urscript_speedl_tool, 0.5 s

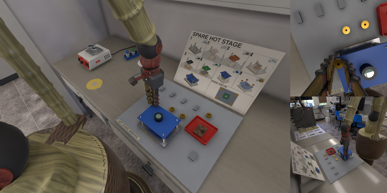R -11 502 434, 0 100 0, 50 0 -87, 22. Base. Camera 615, -8 73 68, 99 10 0

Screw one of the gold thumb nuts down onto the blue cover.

speedl(in_tool([-0.001, -0.003, 0.000, 0.00, 0.00, 2.20]), a=5)
rq_move(222)
set_base([0.000, 0.000, 0.000])
